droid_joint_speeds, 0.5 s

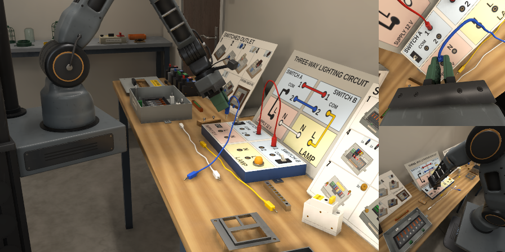R joints 7 26 122 -71 26 113, 494 -134 124, 31 -46 -84, -84 -55 0, 11. Torso joints 564. Base. Camera -266 -1045 492, 54 77 -35, 82 -57 1

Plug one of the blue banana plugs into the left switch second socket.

[0.16, 0.31, -0.22, -0.73, -0.05, 0.49, 1.00, 0.000, 0.000, 0.000, 0.000]
